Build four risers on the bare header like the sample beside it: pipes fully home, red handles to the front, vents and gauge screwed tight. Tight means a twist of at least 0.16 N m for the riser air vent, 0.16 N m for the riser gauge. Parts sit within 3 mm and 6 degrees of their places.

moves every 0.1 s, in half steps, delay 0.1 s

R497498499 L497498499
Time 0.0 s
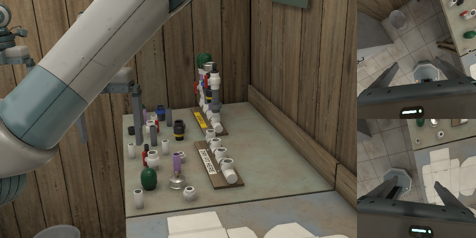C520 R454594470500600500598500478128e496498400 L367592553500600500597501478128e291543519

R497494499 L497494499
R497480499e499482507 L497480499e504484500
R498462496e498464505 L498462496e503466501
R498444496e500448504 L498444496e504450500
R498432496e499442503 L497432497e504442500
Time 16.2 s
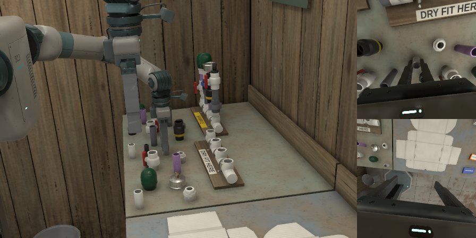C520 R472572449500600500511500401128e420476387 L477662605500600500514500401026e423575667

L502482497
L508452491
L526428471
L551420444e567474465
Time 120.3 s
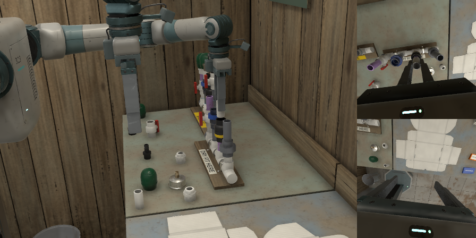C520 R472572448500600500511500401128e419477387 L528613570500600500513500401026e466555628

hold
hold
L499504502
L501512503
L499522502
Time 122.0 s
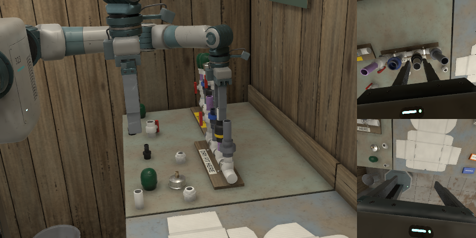C520 R472572449500600500511500401128e420477387 L529620571500600500513500401044e465558628

L496486500
L496480500
L497454501
L492426498
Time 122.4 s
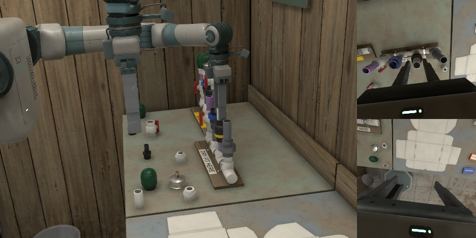C520 R472572448500600500511500401128e419477387 L528618571500600500513500401044e465557628

L471404483e502448501
L439404465
L406444446
L385492436
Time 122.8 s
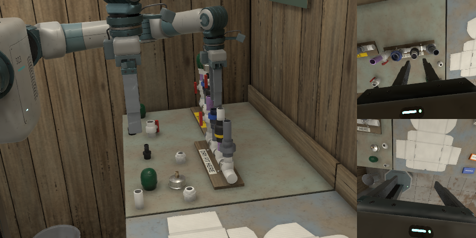C520 R472572449500600500511500401128e419477387 L523604567501600500513500401044e465550629

L375536428
L376560424
L379574418
L382578413e514550469
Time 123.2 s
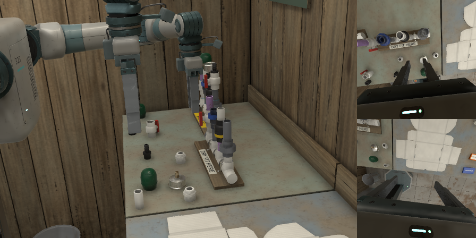C520 R472572449500600500511500401128e419477387 L504609555501600501513500401044e465553630

L386582409e518552457
L392584407
L396588408
L399588407
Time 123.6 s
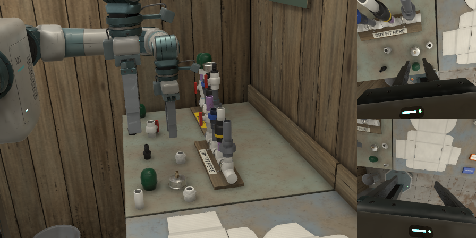C520 R472572448500600500511500401128e419477387 L486623540501600501513500401044e467561624

L399588407
L401588408
L404590410
L413588419
